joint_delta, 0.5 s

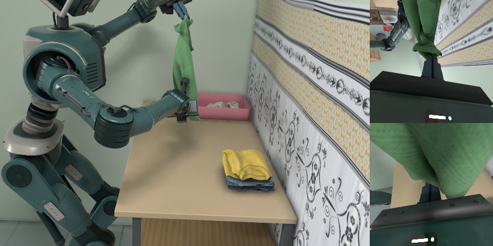R joints 72 53 -81 114 -76 34 -41, 449 -39 158, 19 83 -52, 98 -13 15, 3. L joints 117 33 -72 101 107 -59 -13, 430 -33 497, 38 -76 -52, 90 16 42, 3. Torso joints 341. Base. Camera 340 -1357 646, 8 93 -37, 100 -6 6

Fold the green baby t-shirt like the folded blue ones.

R500500500500500500500497 L500500500500500500500503 B500500500
